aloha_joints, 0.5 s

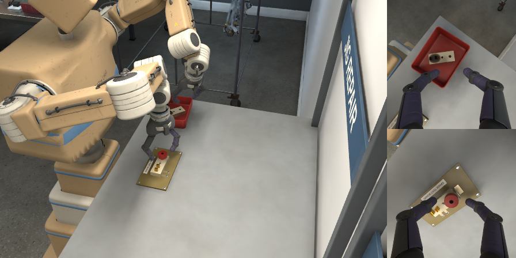R joints 111 -2 -103 107 -72 14 153, 306 -46 865, -1 0 -100, 70 71 0, 58, tips 0 -38 146, 0 36 146. L joints 128 -4 -129 95 -72 48 30, 329 188 920, -26 34 -91, 80 61 0, 47, tips 0 32 146, 0 -32 147. Torso joints 423. Base. Camera 597 -891 1699, -17 75 -64, 98 22 0
[2.238, -0.062, -2.245, 1.666, -1.255, 0.830, 0.519, 0.38, 0.000, 0.032, 0.146, 0.000, -0.032, 0.147, 1.941, -0.029, -1.791, 1.862, -1.256, 0.248, 2.674, 0.46, 0.000, -0.038, 0.146, 0.000, 0.036, 0.146, 0.423, 0.000, 0.000, 0.000]

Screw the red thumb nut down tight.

[2.239, -0.062, -2.245, 1.666, -1.255, 0.830, 0.518, 0.38, 0.000, 0.032, 0.146, 0.000, -0.032, 0.146, 2.178, -0.004, -1.754, 1.859, -1.220, 0.488, 2.679, 0.47, 0.000, -0.039, 0.146, 0.000, 0.038, 0.146, 0.423, 0.000, 0.000, 0.000]
